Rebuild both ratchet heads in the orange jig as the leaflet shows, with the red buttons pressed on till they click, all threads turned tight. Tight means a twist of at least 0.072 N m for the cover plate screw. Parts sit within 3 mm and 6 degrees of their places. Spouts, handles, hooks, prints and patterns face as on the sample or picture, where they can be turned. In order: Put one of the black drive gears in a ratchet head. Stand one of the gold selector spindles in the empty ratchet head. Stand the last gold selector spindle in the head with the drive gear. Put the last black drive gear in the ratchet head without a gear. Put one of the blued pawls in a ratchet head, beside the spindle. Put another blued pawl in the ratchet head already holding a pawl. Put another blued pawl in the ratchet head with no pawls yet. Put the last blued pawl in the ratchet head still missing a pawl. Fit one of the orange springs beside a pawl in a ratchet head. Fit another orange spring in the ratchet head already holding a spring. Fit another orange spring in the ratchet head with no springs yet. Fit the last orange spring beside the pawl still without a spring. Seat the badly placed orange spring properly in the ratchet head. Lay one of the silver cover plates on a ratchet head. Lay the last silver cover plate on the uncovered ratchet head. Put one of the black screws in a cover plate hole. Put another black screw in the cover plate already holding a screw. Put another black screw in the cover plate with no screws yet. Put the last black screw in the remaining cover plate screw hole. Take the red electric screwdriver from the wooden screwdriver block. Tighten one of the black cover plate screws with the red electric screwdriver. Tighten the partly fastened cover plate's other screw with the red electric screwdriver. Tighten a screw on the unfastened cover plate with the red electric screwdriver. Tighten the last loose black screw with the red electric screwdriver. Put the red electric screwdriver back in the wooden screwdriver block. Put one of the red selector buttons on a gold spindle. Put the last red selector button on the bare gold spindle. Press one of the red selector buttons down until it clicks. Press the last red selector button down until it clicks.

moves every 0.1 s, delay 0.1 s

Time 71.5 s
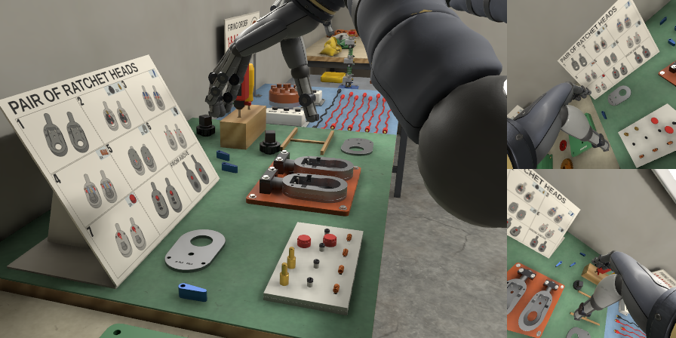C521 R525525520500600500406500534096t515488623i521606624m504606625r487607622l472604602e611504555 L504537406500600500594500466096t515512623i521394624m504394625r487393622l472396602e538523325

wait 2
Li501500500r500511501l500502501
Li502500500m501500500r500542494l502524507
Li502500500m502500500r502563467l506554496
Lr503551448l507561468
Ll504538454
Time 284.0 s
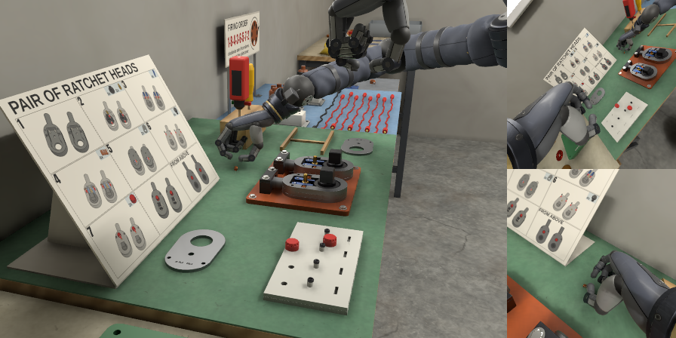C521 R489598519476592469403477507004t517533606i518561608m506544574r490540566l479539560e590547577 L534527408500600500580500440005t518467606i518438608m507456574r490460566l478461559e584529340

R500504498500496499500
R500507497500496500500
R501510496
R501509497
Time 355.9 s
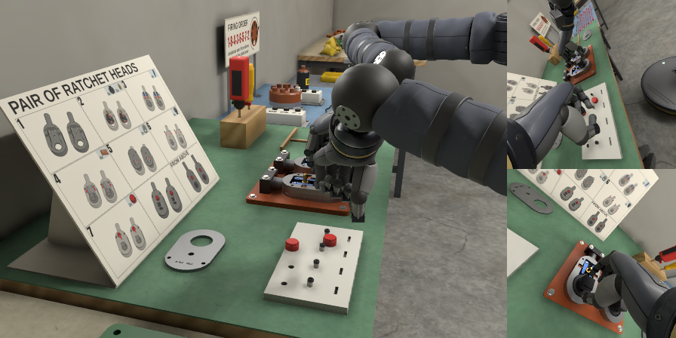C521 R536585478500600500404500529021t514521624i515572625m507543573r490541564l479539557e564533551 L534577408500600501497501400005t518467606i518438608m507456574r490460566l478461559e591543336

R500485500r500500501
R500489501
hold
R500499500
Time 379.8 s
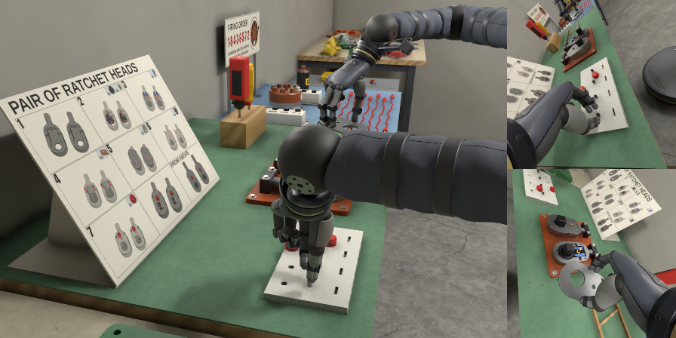C521 R551576528499600500417499444058t512513625i523585626m506587626r490543557l478542551e632528594 L519591399500600500496500400015t515468625i523438626m506438625r490460566l479461560e583536336

R488499479500481500500e475498492
R488499479500481501500
R488498478500481501500
R488499478500482500500
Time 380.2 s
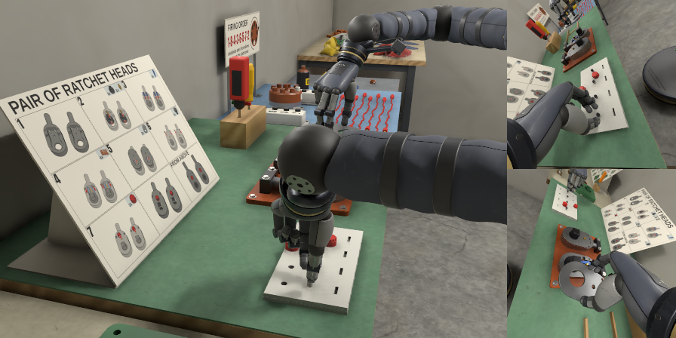C521 R545576519499600499436499423058t512513625i523585626m506587626r490543557l478542551e621528589 L519591399500600500496500400015t515468625i523438626m506438625r490460566l479461560e583536336

R488500479500482500500
R488502479500481501500
R489503479500482501500
R491504482500485500500
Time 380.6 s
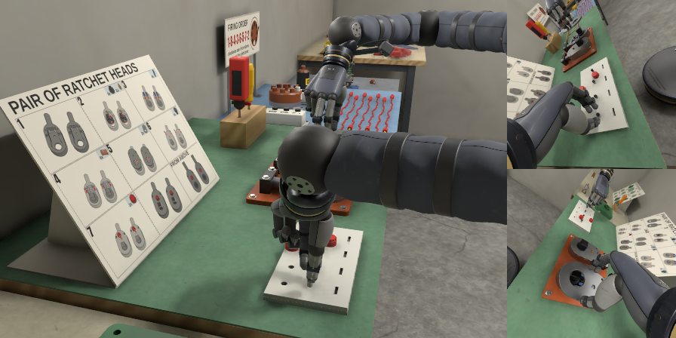C521 R540577510499600499459499409058t512513625i523585626m506587626r490543557l478542551e609531583 L519591399500600500496500400015t515468625i523438626m506438625r490460566l479461560e583536336

R493505486500488500500
R495505492500493500500
R498505497500497500500
hold
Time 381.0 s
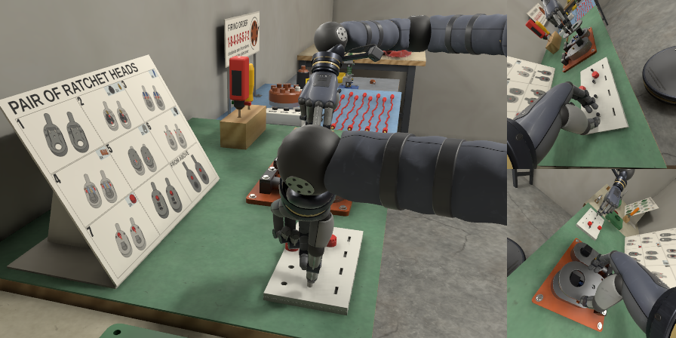C521 R538580506500600499471499404058t512513625i523585626m506587626r490543557l478542551e604534579 L519591399500600500496500400015t515468625i523438626m506438625r490460566l479461560e583536336

hold
hold
hold
R501499500500501500500
R501499500500502500500
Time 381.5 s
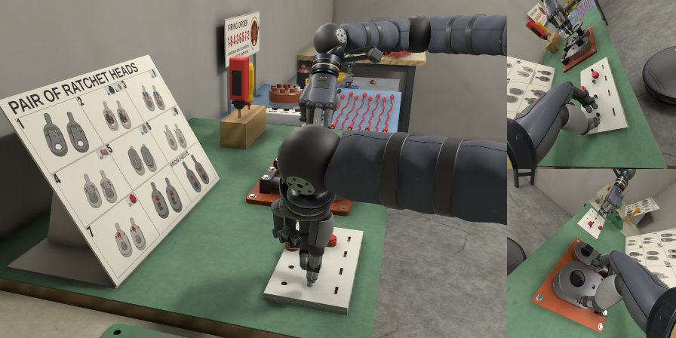C521 R538580506500600499470499405058t512513625i523585626m506587626r490543557l478542551e604534579 L519591399500600500496500400015t515468625i523438626m506438625r490460566l479461560e583536336

R501499501500503500500
R501499501500503501500
R501501500
R501503500e501498501
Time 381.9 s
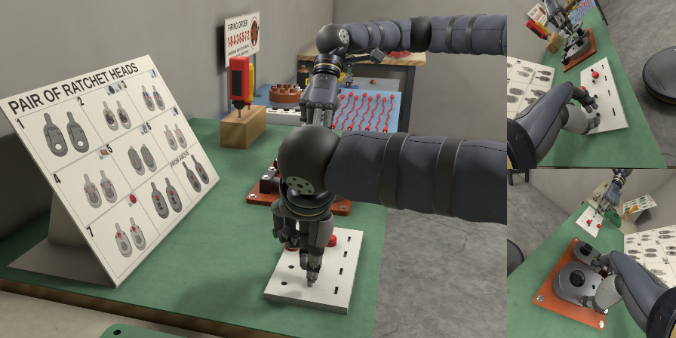C521 R538581506499600499467499406058t512513625i523585626m506587626r490543557l478542551e605534580 L519591399500600500496500400015t515468625i523438626m506438625r490460566l479461560e583536336

R500508500
R500511500
R501514500
R500513500
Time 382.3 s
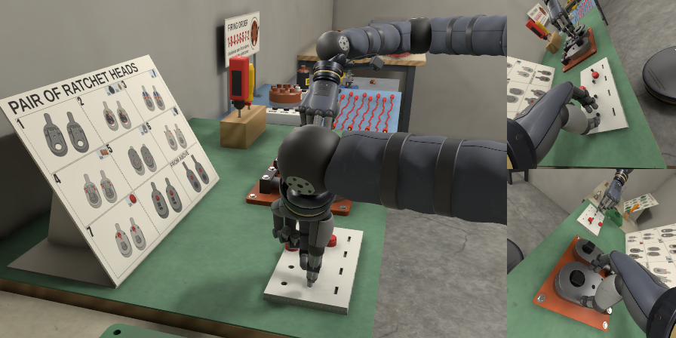C521 R538586506499600499467499406058t512513625i523585626m506587626r490543557l478542551e605535579 L519591399500600500496500400015t515468625i523438626m506438625r490460566l479461560e583536336

R500510500
R501505500
R501501500
hold
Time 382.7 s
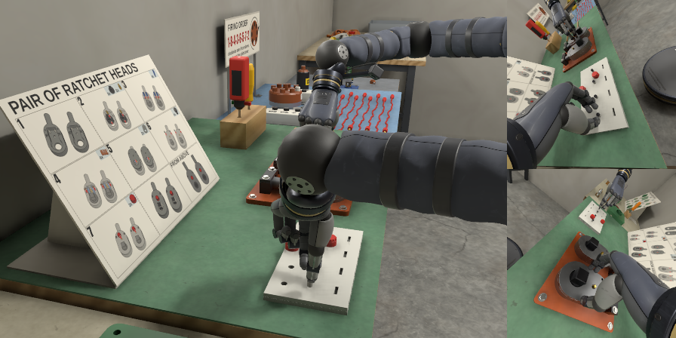C521 R538589506499600499467499406058t512513625i523585626m506587626r490543557l478542551e605537579 L519591399500600500496500400015t515468625i523438626m506438625r490460566l479461560e583536336

hold
R500500500t506539490r500500499
Rt504527495i499489499m500485497r500499501l501499501
Rt503503501i500502501m500499500r500498506l501498505
Rt503486500i500512500m500509500r500499506
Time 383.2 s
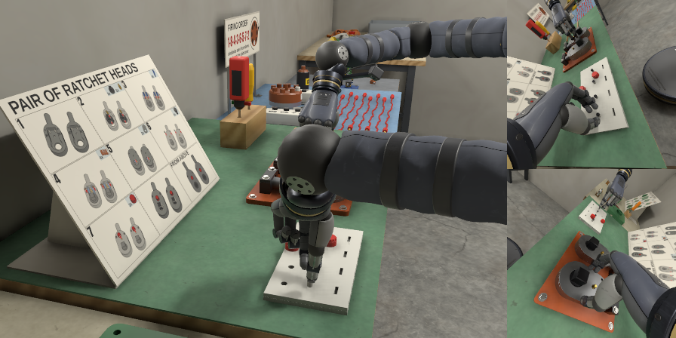C521 R538589506499600499467499406058t513513625i523585626m506587626r490542558l478541553e605537579 L519591399500600500496500400015t515468625i523438626m506438625r490460566l479461560e583536336

Rt503482499i500514499m500511499r500499504
Rt502480498i500510498r500500502l500500502
Rt500491499i500503499m500504500r500500502l500500502
Rt500499500r500500502
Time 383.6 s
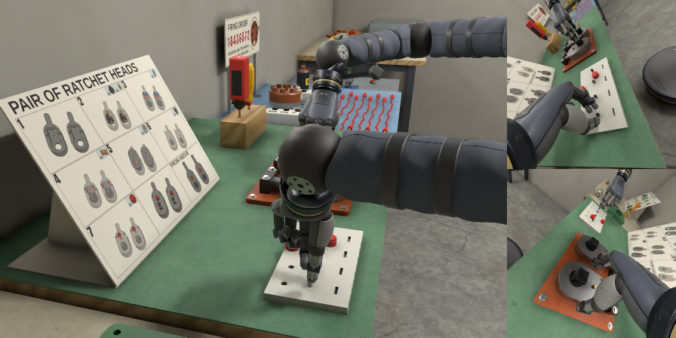C521 R538589506499600499467499406088t516495624i523597625m506598625r490541563l478540557e605537579 L519591399500600500496500400015t515468625i523438626m506438625r490460566l479461560e583536336

Rm500499500r500500502l500500502
R501497500m500499500
R501493500r500499501
R500491500r500499501l501499501
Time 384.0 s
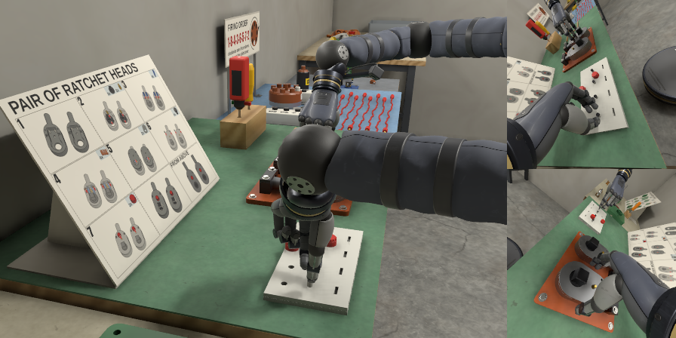C521 R538588506499600499467499406087t515495624i523597625m506597625r490541565l478540559e605537579 L519591399500600500496500400015t515468625i523438626m506438625r490460566l479461560e583536336

R500492500
R500495500
hold
hold
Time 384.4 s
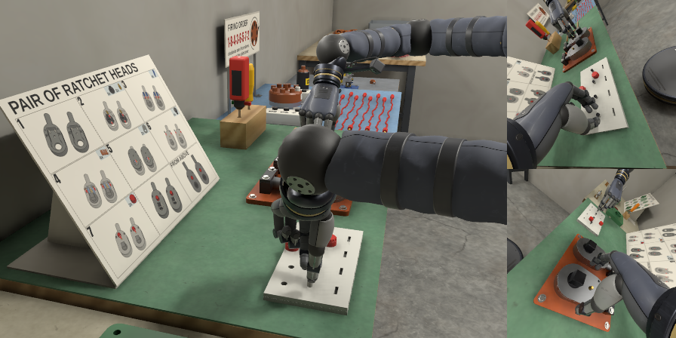C521 R538585506499600499467499406087t515496624i523597625m506597625r490540566l479539560e605536579 L519591399500600500496500400015t515468625i523438626m506438625r490460566l479461560e583536336

hold
R500499500500501500500 L500502501
R499498500499502502500 L500504501
R497496501497505505500 L500508500
R496495501495509508500 L500510500
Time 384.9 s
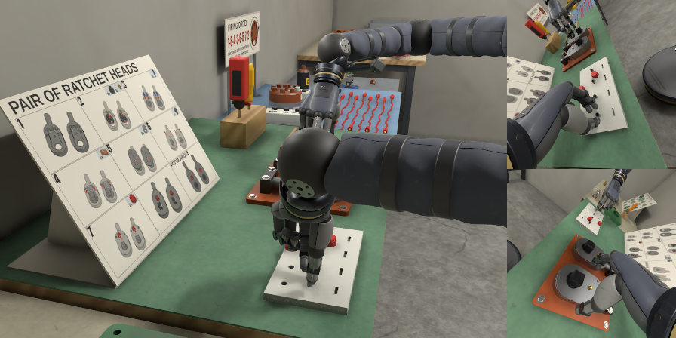C521 R537585506496600497463496407087t515496624i523597625m506597625r490540566l479539560e607536581 L519593399500600500496500400015t515468625i523438626m506438625r490460566l479461560e583537336

R495493501495511510500e515498511 L500509500
R495492501494512512500e516497511 L501505500t500494500i500505500m500504500
R495492501493513512500 L501502500t500493500m500505500
R495492501493513512500 Lt500493500i500506500m500505500
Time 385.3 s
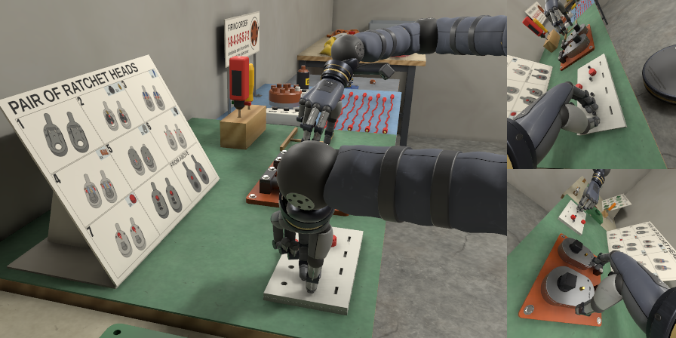C521 R534581506478597491449481416087t515496624i523597625m506597625r490540566l479539560e614535585 L519596399500600500496500400007t515464625i524442626m506441625r490460566l479461560e583537336

R494493501494513512500 Lt500494500i500506500m500505500
R494493500494513512500 Lt500498500i500506500m500505500
R495493500493512512500 Lt500495498i500502499m500501499
R495492500493512512500 Lt501494498r500500498l500500498
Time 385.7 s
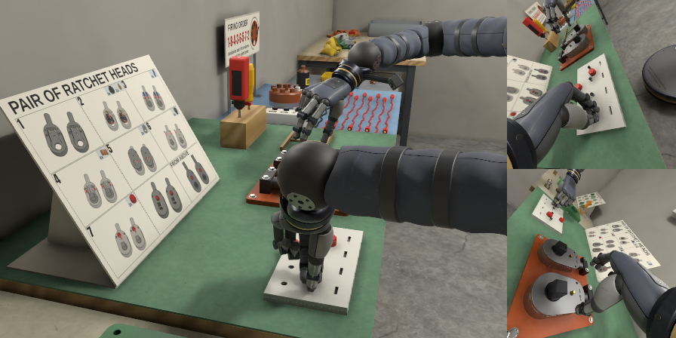C521 R531578506459591487440463429087t515496624i523597625m506597625r490540566l479539560e619539588 L519595399500600500496500400001t515462625i524447626m506445626r490460566l479461560e583537336

R495493500493513512500 L500500500i500499499
R494493500494513512500 Lm500501499r500500497l500500498
R493493500494513512500 Lt500496499
R493493500494513512500 L500500501
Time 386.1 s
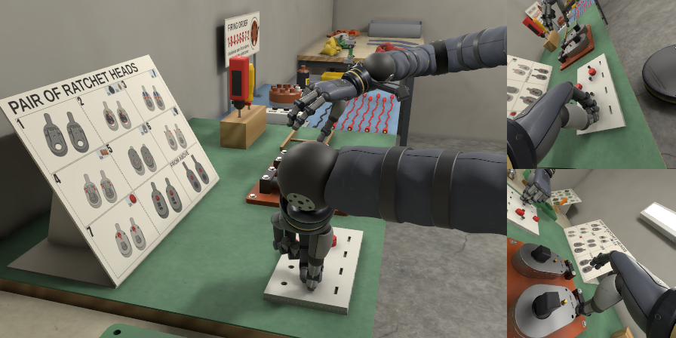C521 R528574506442581488436446446087t515496624i523597625m506597625r490540566l479539560e623554586 L519596399500600500496500400001t515460625i524445625m506444625r490460563l478461558e583537336

R493493500493513513500
R493493500493513513500
R494493500494513513500 L500499501
R494493499494513512500 L500497501
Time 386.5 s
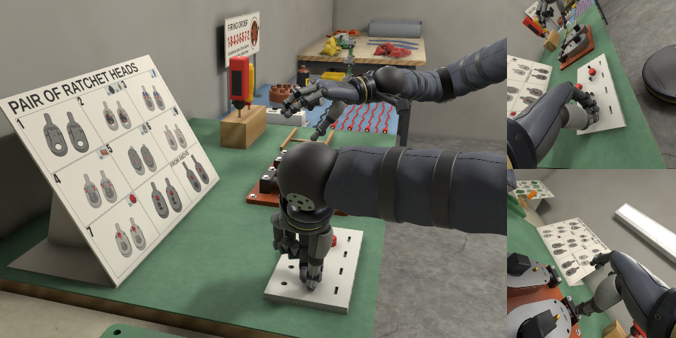C521 R524571506427568493438430464087t515496624i523597625m506597625r490540566l479539560e627571578 L519595399500600500496500400001t515461625i524445625m506444625r490460563l478461557e582537336

R493493499494513512500e503536473 L500494500
R493493499494513512500e503534470 L500493501
R494494500495512512500e503532469 L500492504500499500500
R495495499495510510500e503527471 L500491509500497500500
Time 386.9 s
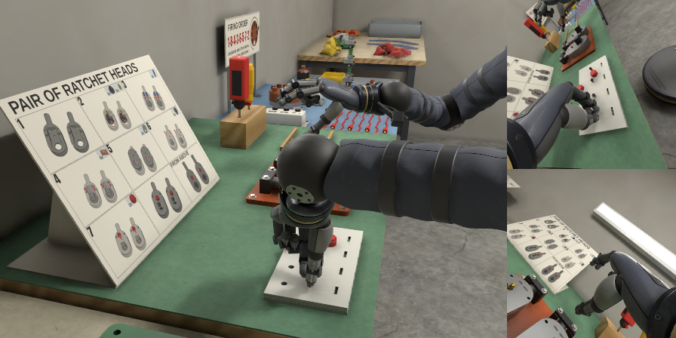C521 R521567506416554502447417482087t515496624i523597625m506597625r490540566l479539560e628586566 L519593400500600500497500400001t515460625i524445625m506444625r490460563l478461557e582537336

R496496499497507507500 L500489522500494500500
R498497500498504504500 L500486537500491500500
L500484547500489500500e486501509
L499483551500487500500
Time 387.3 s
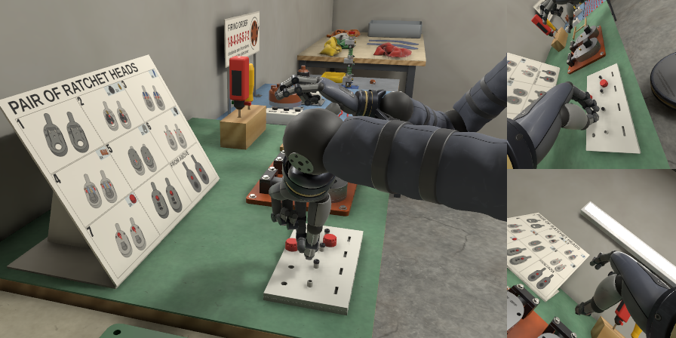C521 R520566506413548506451413489087t515496624i523597625m506597625r490540566l479539560e629591560 L519586416500600500511500401001t515460625i524445625m506444625r490460563l478461557e578538339

L499486553500486500500
L500491554500486500500
L500495554500486501500
L500498554500486501500
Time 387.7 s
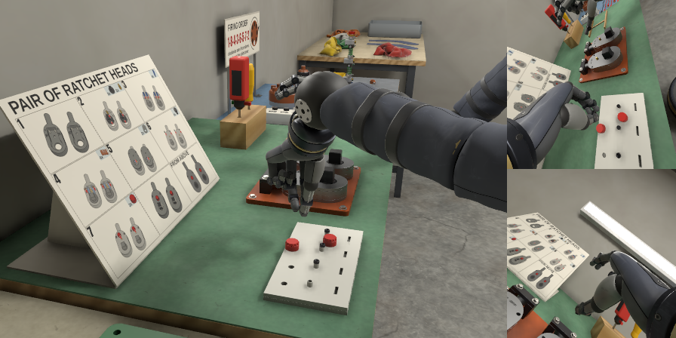C521 R520566506413548506451413489087t515496624i523597625m506597625r490540566l479539560e629591560 L519583439500600499531500405001t515460625i524445625m506444625r490460563l478461557e568541348

L500500554500486500500e471505532
L500501554500487500500
L499502553501487500500
L500505551501486500500
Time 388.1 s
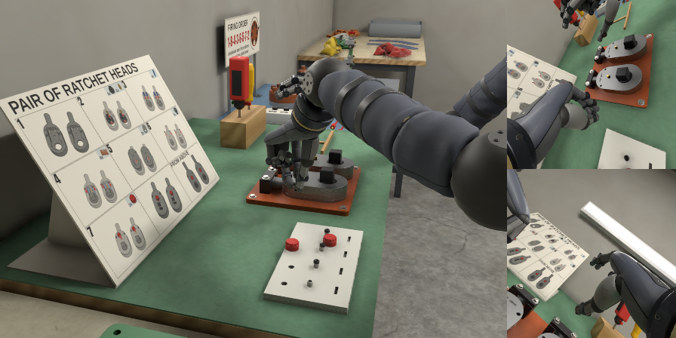C521 R520566506413548506451413489087t515496624i523597625m506597625r490540566l479539560e629591560 L519583460500600500547499412001t515460625i524445625m506444625r490460563l478461557e556544363

L500506544500488500500
R500500500 L500506535500491501500
L500506520500495501500
L500506508
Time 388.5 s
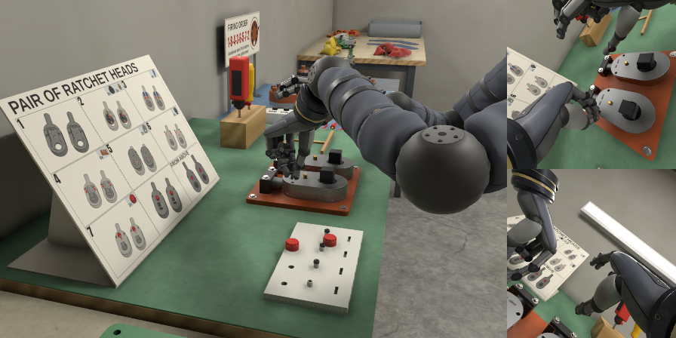C521 R520566506413548506451413489087t515496624i523597625m506597625r490540566l479539560e629591560 L519586475500600499559500419001t515460625i524445625m506444625r490460563l478461557e549547377

L500503501501499500500
hold
L500500499500500500500
hold
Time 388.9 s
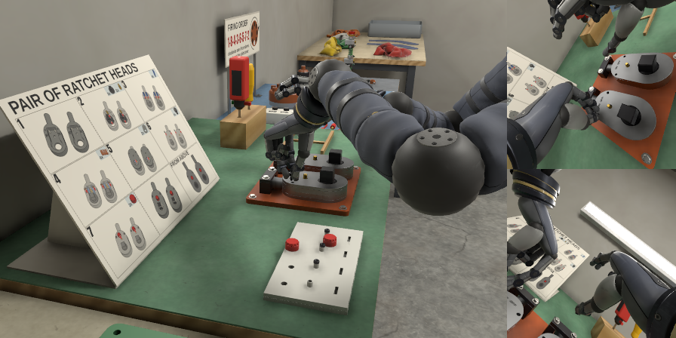C521 R520566506413548506451413489087t515496624i523597625m506597625r490540566l479539560e629591560 L519587475500600500559500419001t515460625i524445625m506444625r490460563l478461557e549548377

hold
L501500499
L502500499
L502501499
L501503500
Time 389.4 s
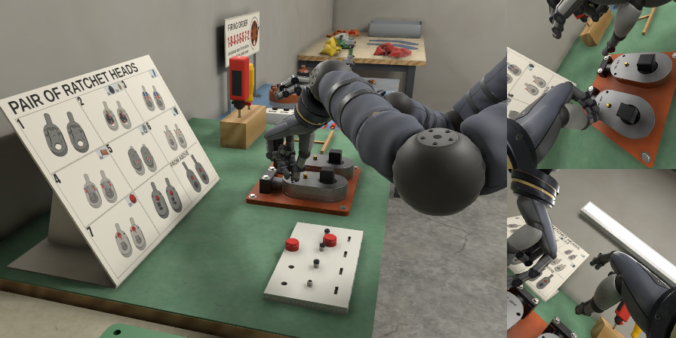C521 R520566506413548506451413489087t515496624i523597625m506597625r490540566l479539560e629591560 L519587475500600500559500419001t515460625i524445625m506444625r490460563l478461557e550548377

L500504500
L500503500
hold
hold
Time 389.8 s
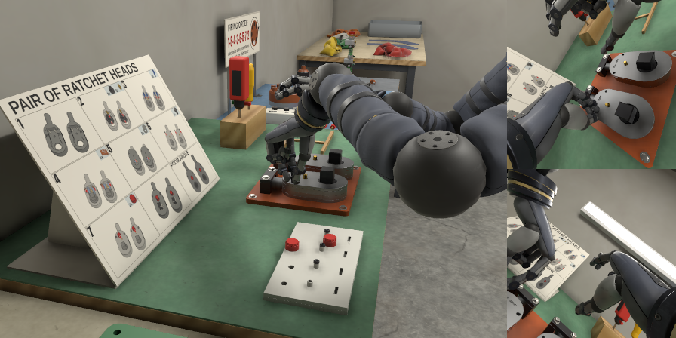C521 R520566506413548506451413489087t515496624i523597625m506597625r490540566l479539560e629591560 L519588475500600500559500419001t515460625i524445625m506444625r490460563l478461557e550548377

L500500500
hold
Lt500497499m500501500l500500499
Lt500499500
Lt500501500i500499500m500499500l500500501
Lt500502500i500497500m500498500l500500501
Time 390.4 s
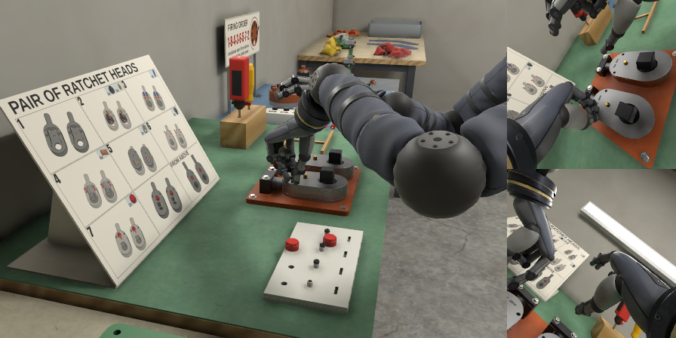C521 R520566506413548506451413489087t515496624i523597625m506597625r490540566l479539560e629591560 L519588475500600500559500419003t515461625i524444625m506443625r490460563l478461557e550548377

Lt500503500i500496500m500496500
Lt500505500i500495500m500495500
Lt500507500i500495500m500494500r500500502l501500501
Lm500498500
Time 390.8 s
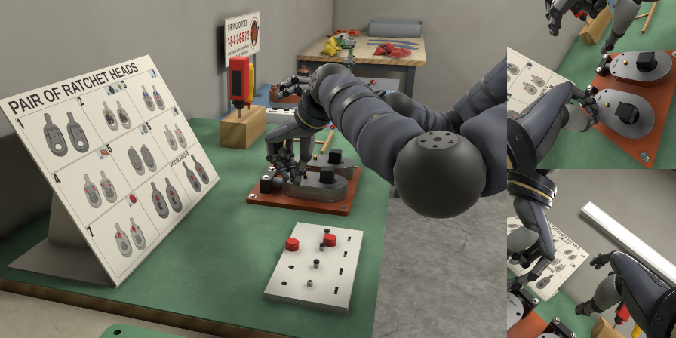C521 R520566506413548506451413489087t515496624i523597625m506597625r490540566l479539560e629591560 L519588475500600500559500419012t515466625i524439625m506438625r490460563l478461558e550548377

Lr500500502l501500501
Lr500500502l500500501
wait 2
L500499500t500499499i499501500m500501500
L500495499
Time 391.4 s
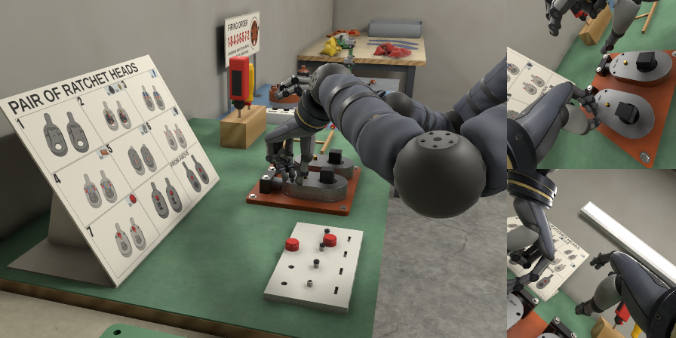C521 R520566506413548506451413489087t515496624i523597625m506597625r490540566l479539560e629591560 L519588475500600500559500419016t515468625i524438625m506438625r490460566l478461559e550548377

L501490497500498500500
L504487489500495500500
L506486480500491500500
L509489470500486500500
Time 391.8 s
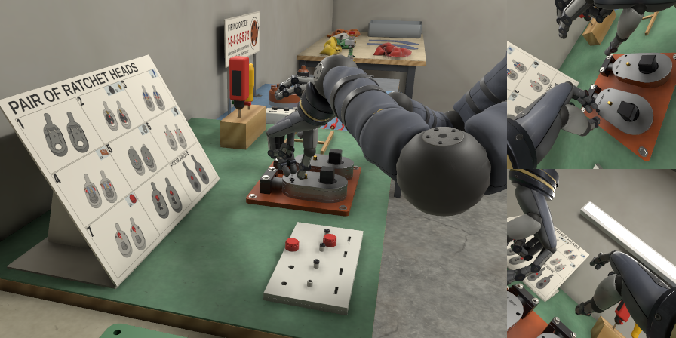C521 R520566506413548506451413489087t515496624i523597625m506597625r490540566l479539560e629591560 L520583470500600500565500424014t515468624i523438625m506438625r490460566l478461559e551546373

L511494463500483500500
L512498460500482500500e517493468
L511500459500481500500
L511503460499481500500
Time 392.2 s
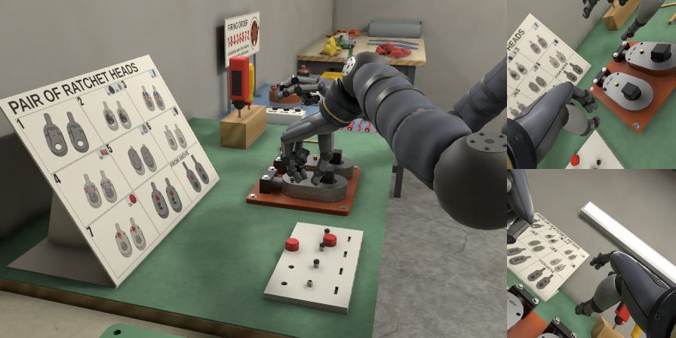C521 R520566506413548506451413489087t515496624i523597625m506597625r490540566l479539560e629591560 L525582454499600500583501444014t515468624i523438625m506438625r490460566l478461559e558544360

L512508461499482499500
L511517463500484499500
L509522468500486500500
L506519479499490500500
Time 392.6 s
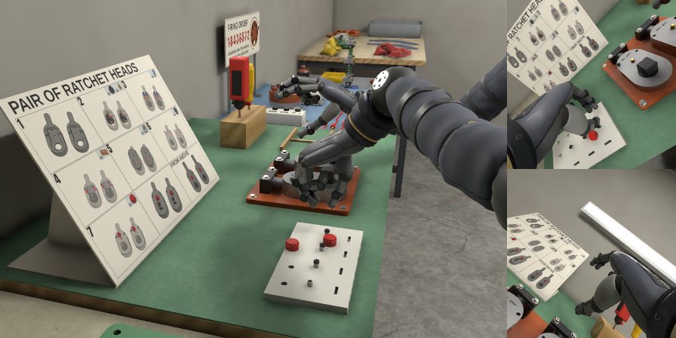C521 R520566506413548506451413489087t515496624i523597625m506597625r490540566l479539560e629591560 L530588438500600500594500466014t515468624i523438625m506438625r490460566l478461559e567544349

L503511489499494500500
L501505496
hold
hold
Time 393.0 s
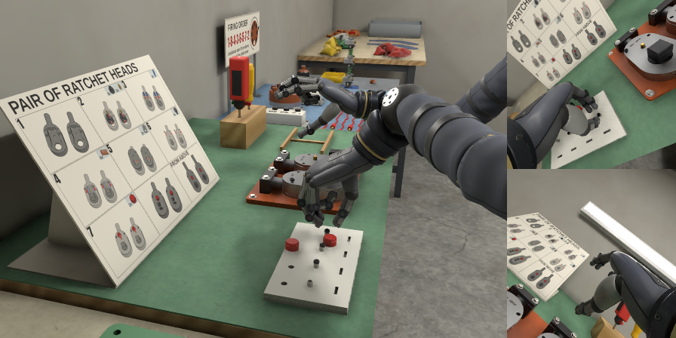C521 R520566506413548506451413489087t515496624i523597625m506597625r490540566l479539560e629591560 L530591435500600500596500471014t515468624i523438625m506438625r490460566l478461559e569544347

hold
L501502501
L501504501
L501508501
L500510500
L500509500
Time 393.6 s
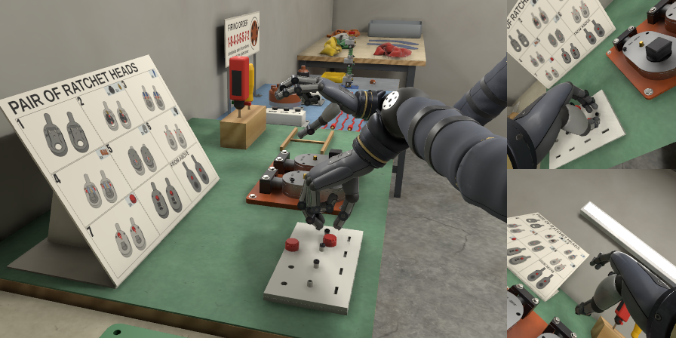C521 R520566506413548506451413489087t515496624i523597625m506597625r490540566l479539560e629591560 L531594435500600499596500471014t515468624i523438625m506438625r490460566l478461559e569546348

L500506500
hold
hold
Lt500497500i500504500m500504500
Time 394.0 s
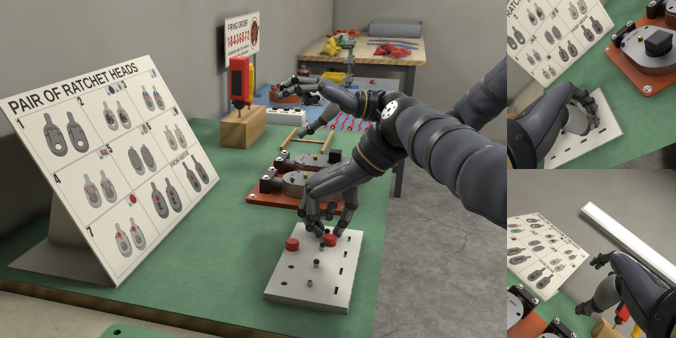C521 R520566506413548506451413489087t515496624i523597625m506597625r490540566l479539560e629591560 L531596435500600500596500471014t515468624i523438625m506438625r490460566l478461559e569546348

Li500505500m500505500
Lt500497500i500505500m500505500
Lt500497500i500505500m500505500
Lt500497500i500505500m500505500
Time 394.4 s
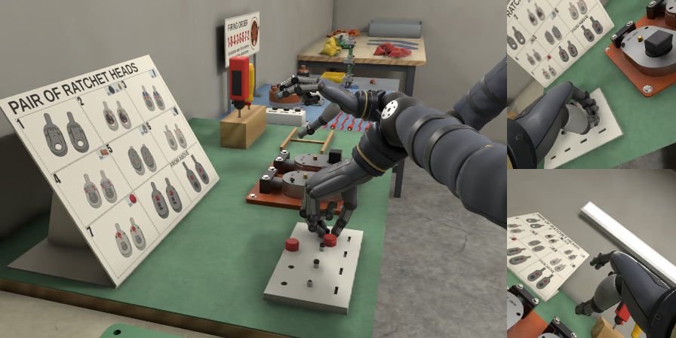C521 R520566506413548506451413489087t515496624i523597625m506597625r490540566l479539560e629591560 L531596435500600500596500471005t515464624i523444626m506444625r490460566l478461559e569546348

Lt500497501i500506500m500505500
Li500502500m500500499
Lt500498499i500502499m500501499r500500499
Lr500500498l501500498
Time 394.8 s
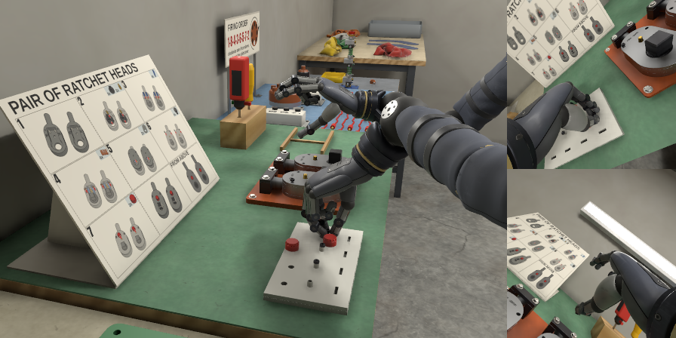C521 R520566506413548506451413489087t515496624i523597625m506597625r490540566l479539560e629591560 L531596435500600500596500471002t515463625i524447626m507445625r490460566l478461559e569546348

Lt500495498i500504499m500505499r500500497
hold
Li499504499l500499499
hold
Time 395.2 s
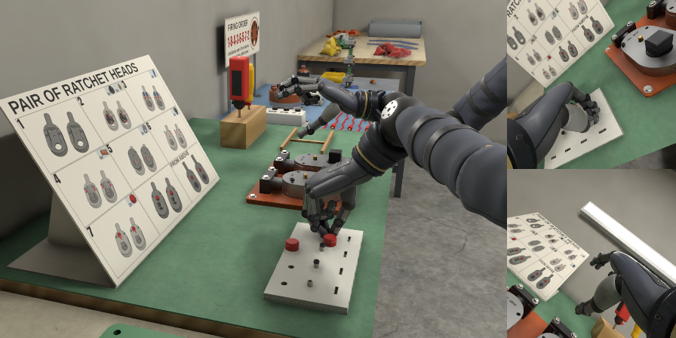C521 R520566506413548506451413489087t515496624i523597625m506597625r490540566l479539560e629591560 L530596435500600500596500471000t515462624i525448626m507447626r490460563l479461557e569546348

L501499500
L501497500
L500494500
L500493501
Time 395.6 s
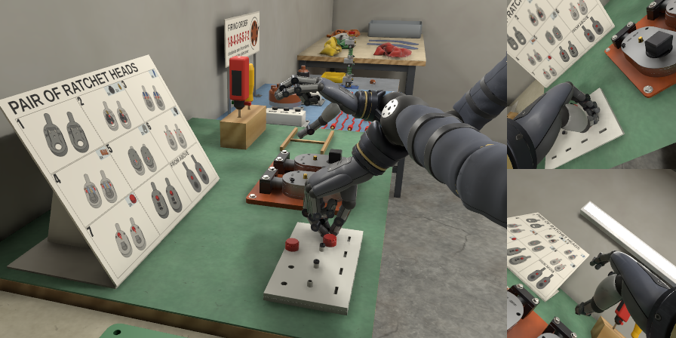C521 R520566506413548506451413489087t515496624i523597625m506597625r490540566l479539560e629591560 L531594435500600500596500471000t515462624i524448626m507448626r490460563l479460557e569546348

L499492503500501500500
L497491507500503500500
L490488517500508500500
L484484528500512500500
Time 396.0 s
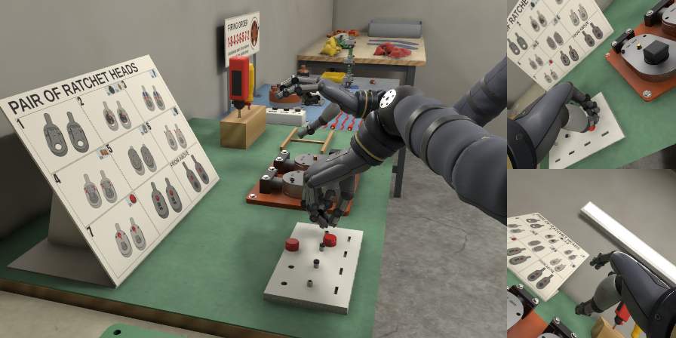C521 R520566506413548506451413489087t515496624i523597625m506597625r490540566l479539560e629591560 L529590438500600500594500465000t515462624i524448626m507448626r490460563l479460557e567545350

L480481537500516500500e476496525
L478480541500518500500
L480483541501519500500
L485488540501519500500
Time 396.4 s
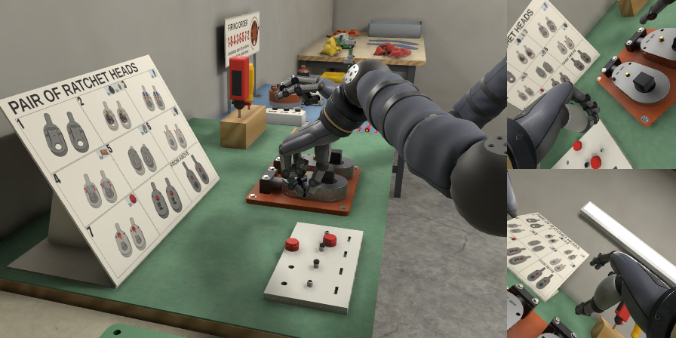C521 R520566506413548506451413489087t515496624i523597625m506597625r490540566l479539560e629591560 L520583455500600500582500443000t515462624i524448626m507448626r490460563l479460557e556544362

L490493538500518500500
L494497537500518500500
L499501535501519500500
L503505533501519500500
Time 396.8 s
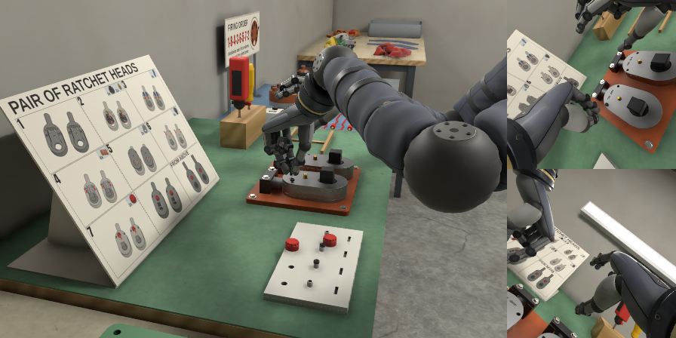C521 R520566506413548506451413489087t515496624i523597625m506597625r490540566l479539560e629591560 L517581473501600500560499420000t515462624i524448626m507448626r490460563l479460557e550545375

L508508532500518501500
L512509531500518501500e493503521
L512509528500517500500
L510507523501514500500
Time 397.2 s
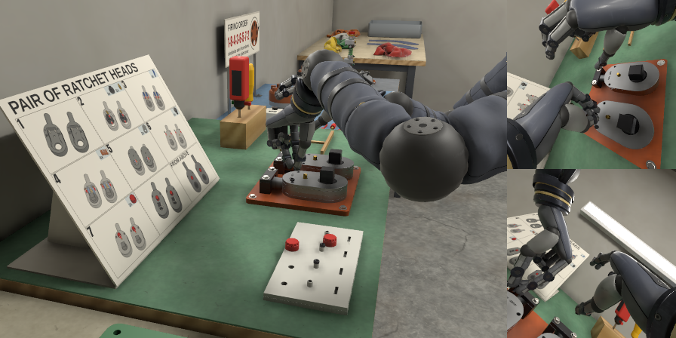C521 R520566506413548506451413489087t515496624i523597625m506597625r490540566l479539560e629591560 L521585485500600499540499408000t515462624i524448626m507448626r490460563l479460557e546546385

L506506515501509500500
L503505507500504500500
hold
L501501500
